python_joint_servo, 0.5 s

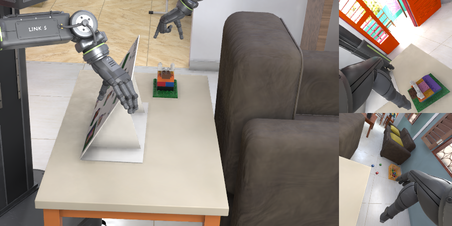R joints 54 58 -67 116 39 -69 59, 521 -227 312, 0 0 -100, 100 0 0, 81, tips 13 -10 103, 18 89 104, 3 90 105, -11 90 102, -24 88 86. L joints 106 81 -148 85 115 -82 -159, 270 506 220, 1 0 -100, 87 49 0, 61, tips 13 11 103, 13 -88 104, 5 -37 62, -8 -34 55, -18 -33 50. Torso joints 735. Base. Camera 1198 -1279 923, -40 80 -45, 88 47 5
right.servo_j([0.950, 1.019, -1.169, 2.017, 0.687, -1.209, 1.031])
right.gripper.move(0.081)
right.move_thumb(0.013, -0.010, 0.103)
right.move_index(0.018, 0.089, 0.104)
right.move_middle(0.003, 0.090, 0.105)
right.move_ring(-0.011, 0.090, 0.102)
right.move_little(-0.024, 0.088, 0.086)
left.servo_j([1.846, 1.417, -2.575, 1.481, 2.004, -1.430, -2.772])
left.gripper.move(0.061)
left.move_thumb(0.013, 0.011, 0.103)
left.move_index(0.013, -0.088, 0.104)
left.move_middle(0.005, -0.037, 0.062)
left.move_ring(-0.008, -0.034, 0.055)
left.move_little(-0.018, -0.033, 0.050)
torso.move(0.735)
base.move(0.000, 0.000, 0.000)

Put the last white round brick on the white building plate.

right.servo_j([0.944, 1.018, -1.180, 2.011, 0.675, -1.197, 1.038])
left.servo_j([1.818, 1.402, -2.571, 1.470, 2.017, -1.409, -2.781])
left.gripper.move(0.060)
left.move_index(0.012, -0.088, 0.104)
left.move_little(-0.017, -0.033, 0.051)
torso.move(0.750)
